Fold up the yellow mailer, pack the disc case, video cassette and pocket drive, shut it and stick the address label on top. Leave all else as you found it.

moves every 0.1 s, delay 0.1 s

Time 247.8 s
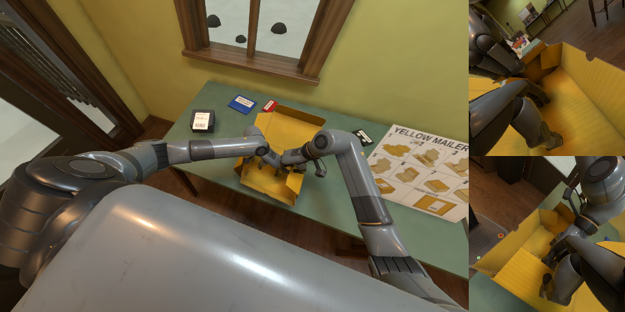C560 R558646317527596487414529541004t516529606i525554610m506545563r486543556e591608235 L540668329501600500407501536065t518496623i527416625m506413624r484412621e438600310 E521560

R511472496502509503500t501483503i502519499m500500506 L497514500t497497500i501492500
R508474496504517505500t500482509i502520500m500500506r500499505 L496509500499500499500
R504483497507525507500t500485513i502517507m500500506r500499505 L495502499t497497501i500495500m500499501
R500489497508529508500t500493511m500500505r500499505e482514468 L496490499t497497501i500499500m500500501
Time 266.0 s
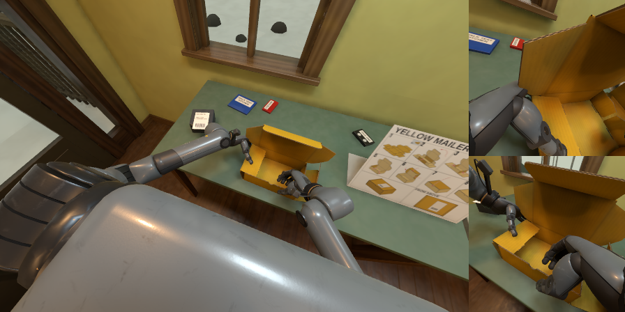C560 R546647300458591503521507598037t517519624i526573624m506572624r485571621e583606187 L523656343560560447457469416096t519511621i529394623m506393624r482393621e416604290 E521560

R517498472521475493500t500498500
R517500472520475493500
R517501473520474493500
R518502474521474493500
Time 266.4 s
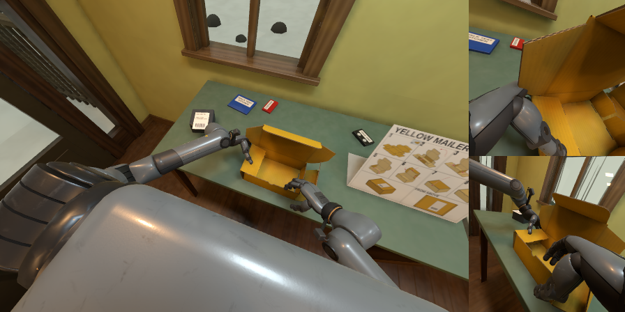C560 R554645288465592517482475595052t517512623i527580624m506581624r484581621e601581176 L522656343560560447457468416096t518511621i529394623m506393624r482393621e416604290 E521560

R522503476521475494500e541435538 L500506499t493496500
R528506479521476495500e526457536
R532508481521475496500
R535510484521474497500 Lt492496500
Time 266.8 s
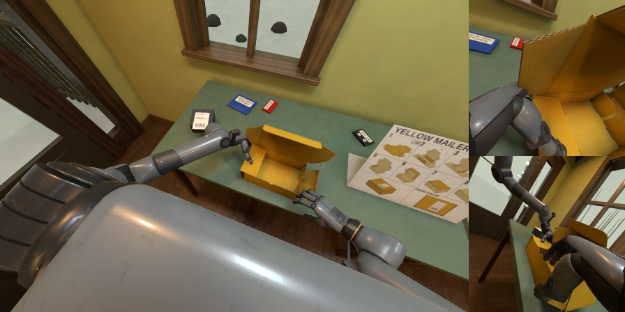C560 R563646278464587534446451568052t517512623i527580624m506581624r484581621e619555189 L523656343560560447457468416096t518511621i529394623m506393624r482393621e416604290 E521560

R538513490520474498500
R540514505518477500500
R540512523515481501500
R535509542508489502500
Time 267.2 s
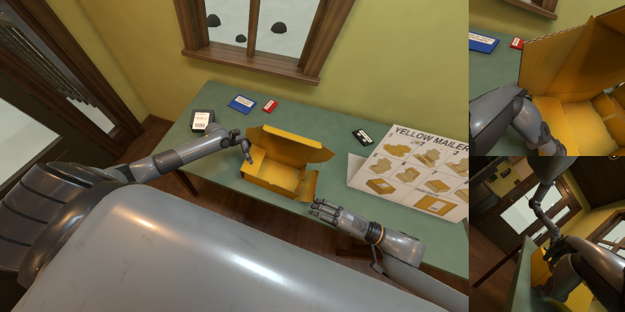C560 R579650276453576545426438527052t517512623i527580624m506581624r484581621e621560198 L522656343560560447457468415096t518511621i529394623m506393624r482393621e416604290 E521560

R527506554503495503500
R517505559502498504500
R505505556501499505500 Lt492496500
R487505542501499503500
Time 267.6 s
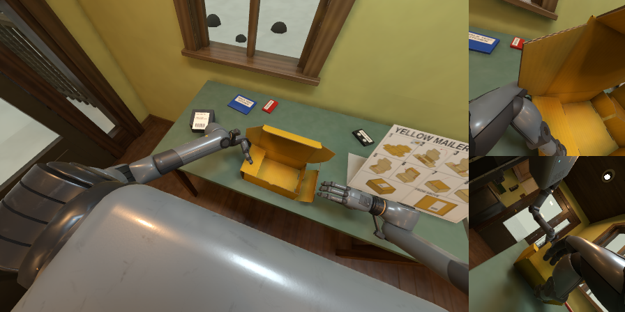C560 R591653297444569546427433512052t517512623i527580624m506581624r484581621e619577215 L522656343560560447457468415096t518511621i529394623m506393624r482393621e416604290 E521560

R473503526
R473498514499501499500i500501501e500498504 Lr500505502
R479493510499501498500i500499501
R484490508499501497500
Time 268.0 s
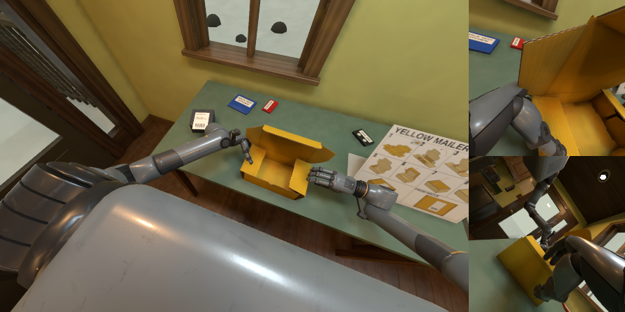C560 R582654310441567546429430511053t517512623i527582624m506581624r484581621e617582224 L523656343560560447457468415096t518511621i529394623m506393624r482393621e416604290 E521560

R484490507498501496500i500499500
R484491507498502494500 Lt491496500
R484493508498502494500
R486496507497502494500
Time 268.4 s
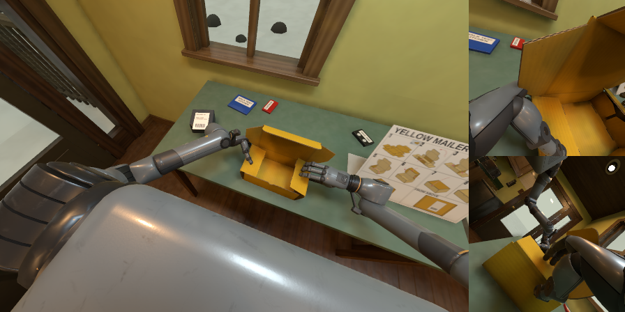C560 R575650313447572545425436514052t517512623i527581625m506581624r484581621e619578222 L523657343560560447457468415096t518511621i529394623m506393624r482393621e416604290 E521560

R488498506498502495500
R493499503
Lr500504501
R500499501t500502500 Lt491495500
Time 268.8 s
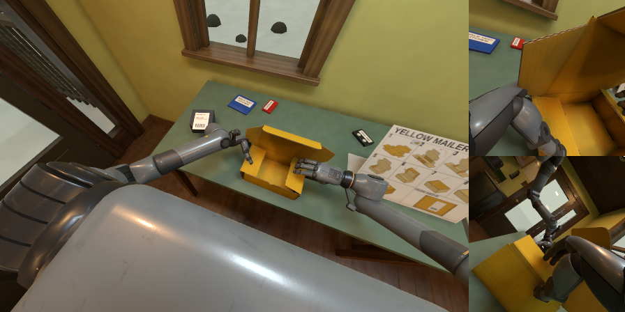C560 R570649315453577544421442518053t517511624i527581625m506581624r484581621e620576222 L523657343560560447457468415096t517511621i529394623m506393624r482393621e416604290 E521560

Rt500503500
hold
Lr500504501
Rt500504500
hold
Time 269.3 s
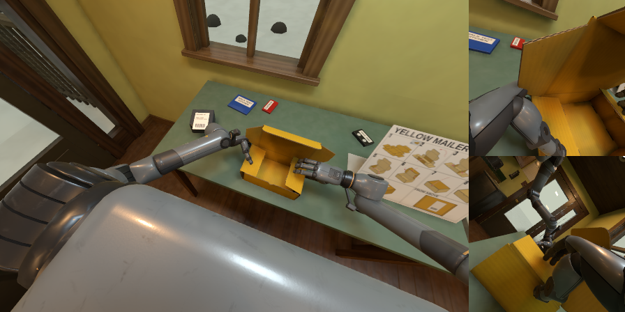C560 R570649315453577544421441518053t517511624i527581625m506581624r484581621e619576222 L522657343560560447457468415096t517511621i529394623m506393624r482393621e416604290 E521560

hold
Rt500504500
Lr500504500
hold
Rt500505500
hold
Lr500504502
hold
hold
hold
Lt492496500
Rt500505500
hold
hold
hold
hold
Rt499505499
hold
hold
Rt500505500
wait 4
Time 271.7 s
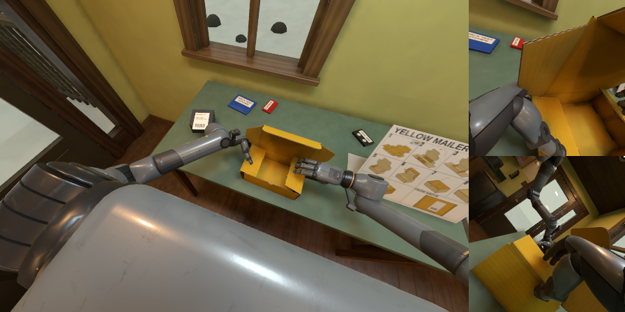C560 R570649315453577544421441518052t517512624i527581625m506581624r484581621e619576222 L522657343560560447457468416096t517511621i529394623m506393624r482393621e416604290 E521560

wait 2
R496509502495503489500i500499500r500499500
R492517503490506479500t500501500i499494500m500494501r501493500
R492519503489507476500i499488500m500489501r501488500
R494518503490507476500t501499500i500498500m500488500r501488500
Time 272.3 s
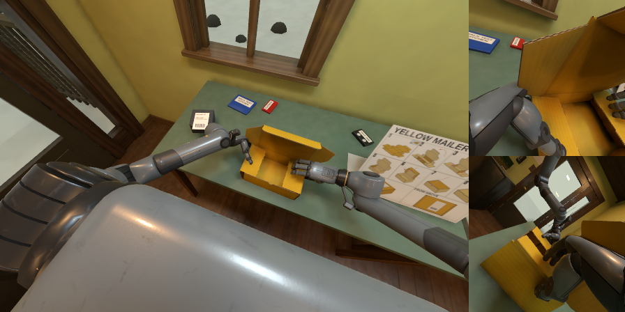C560 R569654316472588538412461527049t516513623i526578625m506578625r485577621e621573223 L522657344560560447457468416096t517511621i529394623m506393624r482393621e416604290 E521560

R498516502493506478500i500504500m500487500r501489500
R500514501497506481500t501509499i500497499m500501499r500498500
R501512500499505484500t501508500i499493499 Lr500505502
R501509499500503488500
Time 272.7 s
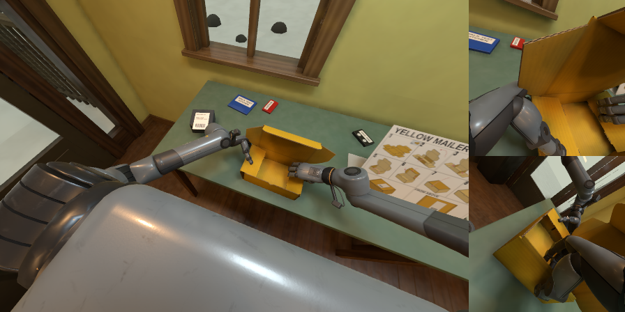C560 R569660316505595532408492538040t517516623i526574625m506569624r486567621e623564232 L523657343560560447457468416096t517511621i529394623m506393624r482393621e416604290 E521560

R502506499504502492500t500507500i499493500m500499500r500498500
R503504498507501495500t500507499i500494499m500497500r500497500
R504504497508500496500t500508499i500494499m500496500r500496500
R504503498508500496500t501509499i499493499m500495500r500496500
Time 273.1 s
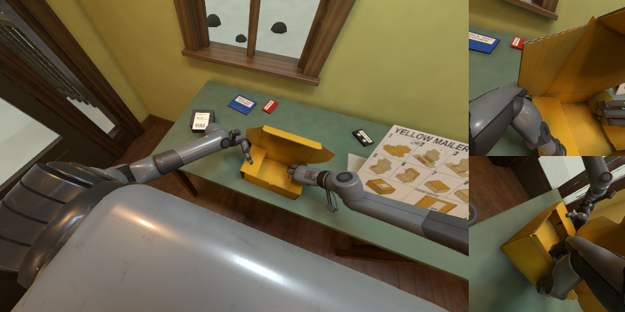C560 R571662316517591538409500541031t517522623i526569624m506570624r486566621e623562234 L523657343560560447457468415096t517511621i529394623m506393624r482393621e416604290 E521560

R504502498508500497500t501508499i499492499
R504502498508500496500t501508498i499490498m500496499r500497500
R504502498509500496500t501509498i499488497m500496499r500497500
R504502499509500496500t501509498i499486497m500495499
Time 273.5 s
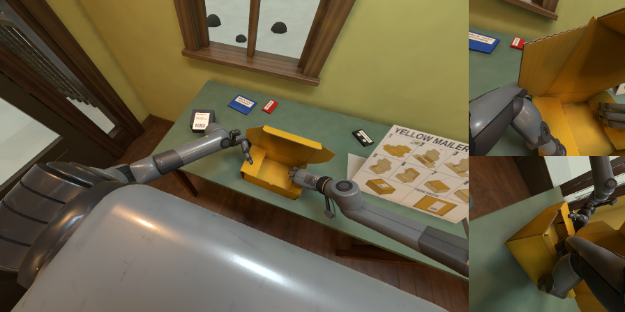C560 R572663315522585549409500541024t516527622i525569625m506565624r486562621e623569226 L523657343560560447457468415096t517511621i529394623m506393624r482393621e416604290 E521560

R504502500509500496500t502510498i499486497 Lr500505501
R504502502510500495500t502511498i499485497m500496499r500498500
R503502501511500495500t502513497i499485496m500496499
R504502500510501495500t502515496i499485496m500495499r500498500
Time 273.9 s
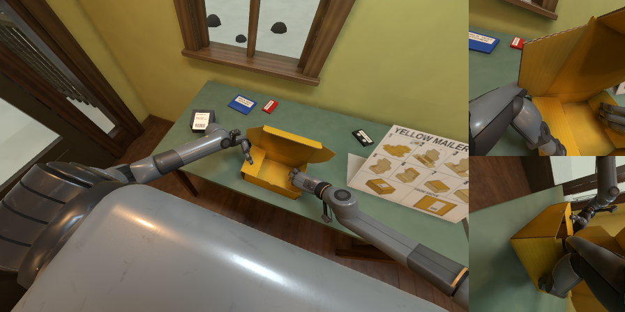C560 R572663315526575560408500540020t516528623i525565625m506562624r486559621e618579214 L523657343560560447457468415096t517511621i529394623m506393624r482394621e416604290 E521560

R504502500506501496500t503517495i499484495m500495499r500498500 Lr500504501
Rt503517495i499483495m500494498r500498500
R503500502t504517495i499483495r500498500
Rt504518495m500494498
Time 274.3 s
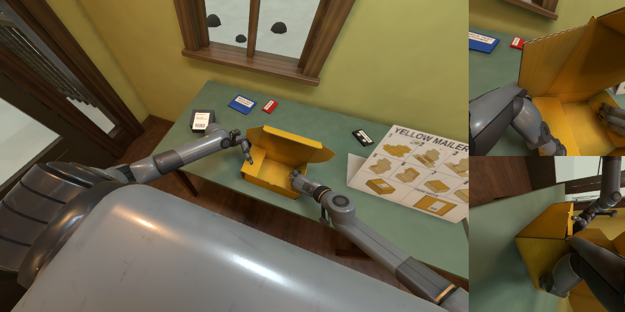C560 R572663315529570565408500540016t516530622i525564625m506561624r487557621e613586206 L523657343560560447457468415096t517511621i529394623m506393624r482393621e416604290 E521560

Rt504520494i499482494m500494498r500498500
Rt504521493m500493498r500496498 Lr500503501
R502501502t504521493i498481493
R502504502t504519494i499483494
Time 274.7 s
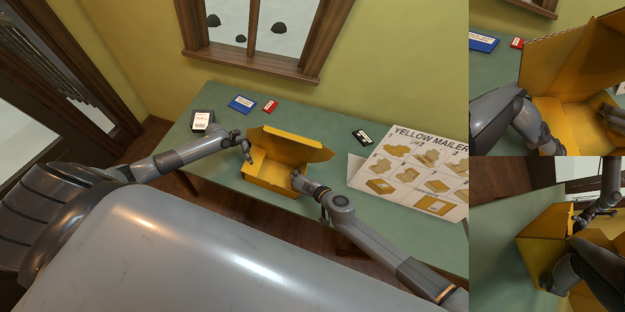C560 R572663315529570565408501540015t516530622i525563625m506560624r487556621e613586206 L523657343560560447457468415096t517511621i529394623m506393624r482393621e416604290 E521560

R501506502t504517495i499486495m500495498r500498499
R501509502t505514496i499488496m500496498r500499500
R501511502t505512497i499490497m500497499
R501511502t505511498m500498500
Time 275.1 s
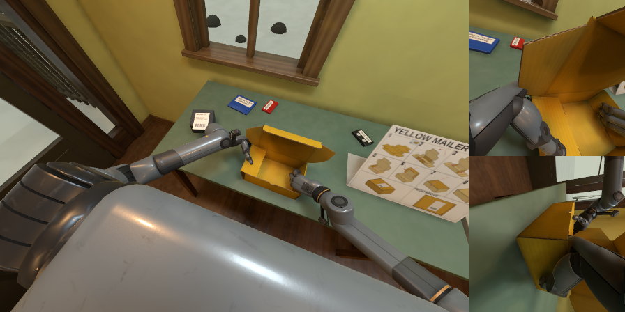C560 R573664316530569566409501541012t515530622i525559624m506558623r487555620e612588206 L523657344560560447457468415096t517511622i529394623m506393624r482393621e416604291 E521560

R501511502t503510498i499494499m500499500 Lt491496500
R501512502t503509498i500496499 L500507500
R501512501t503507498i500498499m500501500
R501512502501499500500t503505499i500499499
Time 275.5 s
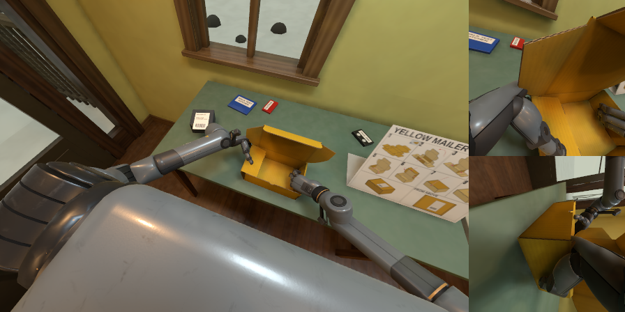C560 R573666316530570565409501541011t514529623i524556624m506557623r487555621e612588207 L523657344560560447457468415096t517511622i529394623m506393624r482393621e417604291 E521560

R501512502t503503500i500500501m500502501
Rt503505499i500499500
Rt502506499
Rt501503500 Lt491496500r500505501
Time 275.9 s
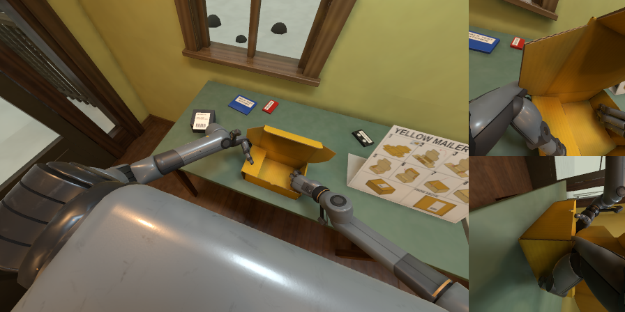C560 R574666315531572562410501543012t516530623i524557624m506559624r487556621e614586209 L524657343560560447457468416096t518510622i529394623m506393624r482393621e418605291 E521560

Rm500499500
R498511502t501501500i500499500r500499500 L500507501t490496500
hold
Rt501500500r500499500
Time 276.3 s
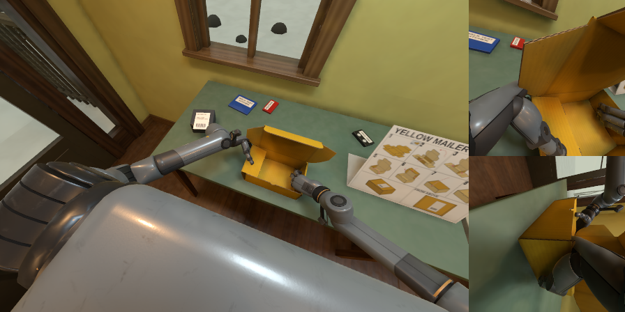C560 R575666315532571562410502544011t517531623i524558624m506558624r487556621e614586209 L524657343560560447457468415096t518511622i529394623m506393624r482394621e418605290 E521560

Ri500499500
R497512502 Lr500503501
R497513502
R496513502 L499507502t489495499
R496514502t500499500
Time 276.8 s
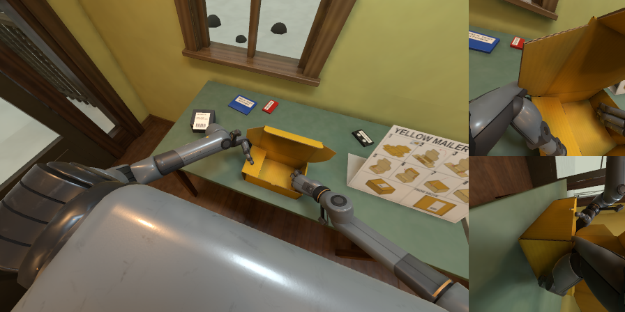C560 R575666316532571562410502544011t517530623i524558624m506558624r487557621e614586209 L524657343560560447457468415096t518511622i529394623m506393624r482393621e418605290 E521560

hold
R496515502 Lt489495500
Rt500502500i500505500m500504500r499506500
Ri501506500
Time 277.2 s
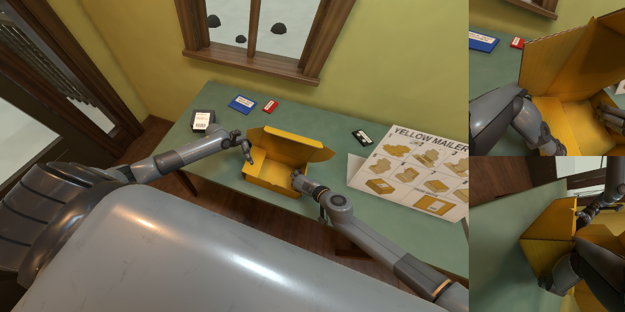C560 R575666316532571563410501544012t517529623i524558624m506558624r487557621e614587209 L524657343560560447457468415096t518511621i529394623m506393624r482393621e418605291 E521560

R503502502500500500500m500504500r499507499
R502502502i500503500r500502499
Ri500501500 Lt488494500
Ri500499500r500499500 Lr500501500
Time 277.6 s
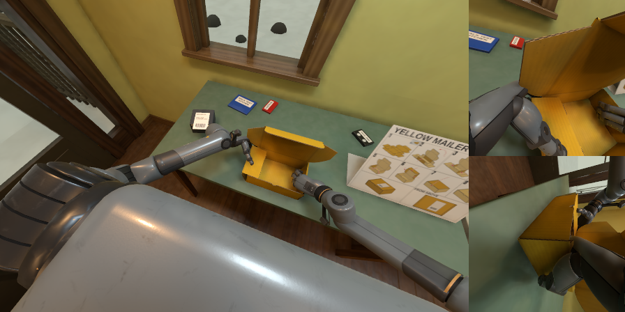C560 R576666315534573560411504546016t517531623i525564625m506563625r486564621e616582212 L523657343560560447457467416096t518513621i529394623m506392624r482395622e416605290 E521560

Ri500498500m500499500 Lr500499500
Ri500497500
hold
R497505502 Lr500499500
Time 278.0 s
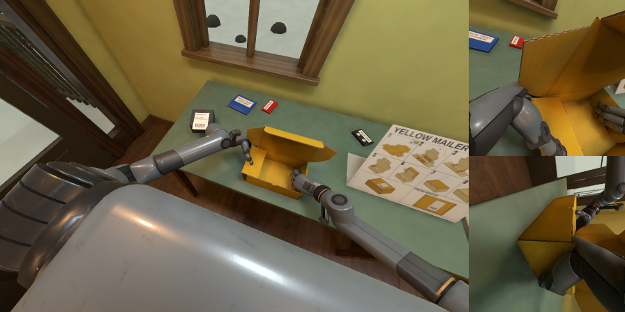C560 R575666316532572562410502544017t517530623i525564625m506563625r486563621e614585209 L523657343560560446457467416096t518513621i529394623m506392624r482395621e416604290 E521560

R497512503502499500500i500498500 L497506502
R497514502t499503501
R498514501502500498500t500505500
Ri500499499
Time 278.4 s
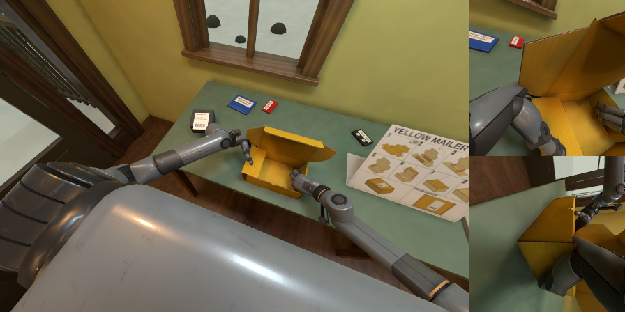C560 R574667316530573562410500543018t516528624i525562625m506563625r486563621e613587209 L523657343560560446457467416096t517511622i529394623m506392624r482393621e417605291 E521560

Rt501506499 Lt488495499
Ri500498499
R496514503t502505499 Lr500500499
R496513503i500497500m500498500r500498500
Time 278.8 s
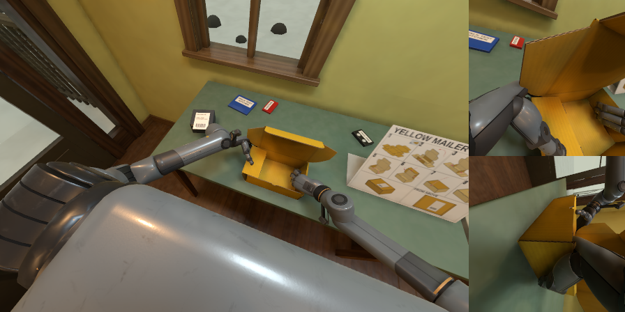C560 R575667316531573561410501544016t516530624i525563625m506563625r486563621e614586210 L523656343560560446457467416096t517511621i529394623m506392624r482393621e417605291 E521560

R496512503t501503499i500495500m500495500r500496500
R496511503m500499500r500496500 L499507504
Ri499494500m500501500r500496500
Rt501502499i499493499r500496500 Lr500500501
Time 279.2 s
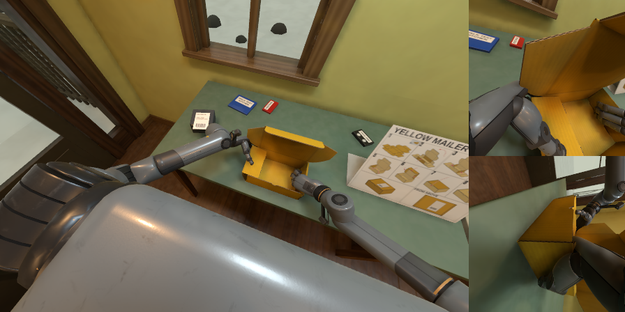C560 R575667316531573561410501544015t516529624i525562625m506561625r486560621e614586210 L523656343560560446457467416096t517511621i529394623m506392624r482393620e417605291 E521560

R497511503i499492500r500501500
Rt502516495i499490496m500495498r500498499 L498506504
Rt504532488i499483492m500490496r500496499
Rt507544478i498477487m500487494r500495498
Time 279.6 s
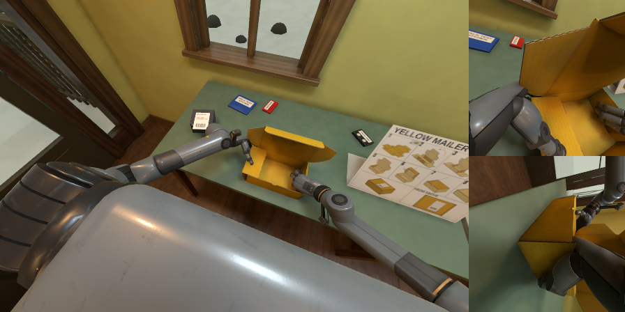C560 R575667316531573562410501544013t516529623i524557626m506561625r486558621e614586209 L523656343560560446457467416096t517511621i529394623m506392624r482392621e417605291 E521560

R496511503t507541479i499483490r500496498
Ri498481490r500495498
R492513501r500495498
R491515501r500495498
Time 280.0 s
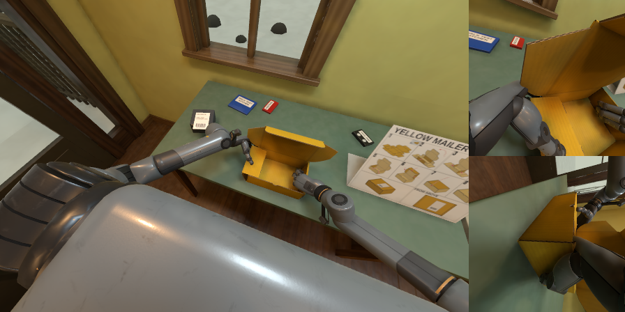C560 R577667316534572560412502547003t516535622i524554623m506556622r486557620e615585211 L523656343560560447457467416096t516510621i529394623m506392624r482392621e417604291 E521560

R489516500 Lt490496500
R489518499
Lr500501500
hold
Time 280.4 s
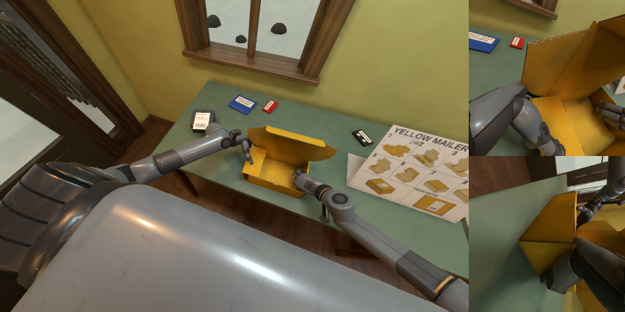C560 R578667317533572560412502547003t516536622i524554623m506557623r486558621e615586210 L523656343560560447457467416096t516510622i529394623m506392624r482392621e417604291 E521560

L500507502502501500500
Lt491496499
hold
R486520498 Lt492496500
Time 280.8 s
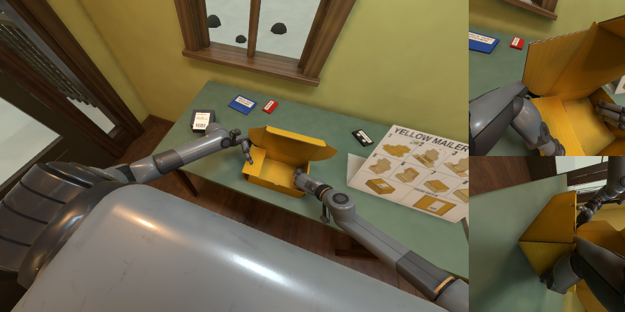C560 R578667317533572560412502547003t515536622i524554623m506557623r486558621e615586210 L523656343560560447457468416096t516510621i529394623m506392624r482393621e417604291 E521560

R486518498
R487514498 Lt493497500
R486511498
R486509498
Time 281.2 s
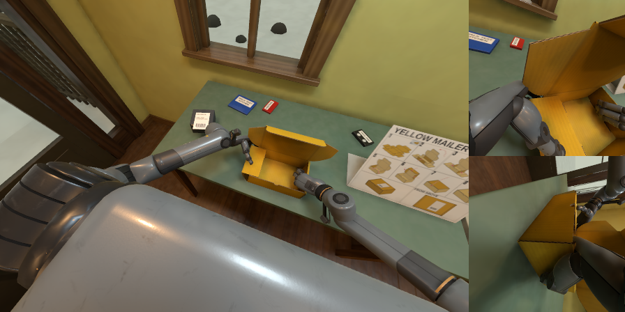C560 R578667317533573560411502546003t515536622i524554623m506557623r486558620e615585210 L523656343560560446457468416096t516511621i529394623m506392624r482393621e417604291 E521560

R487507498 Lt493496500
R487505499 Lt494495500
R487503499
R487501499
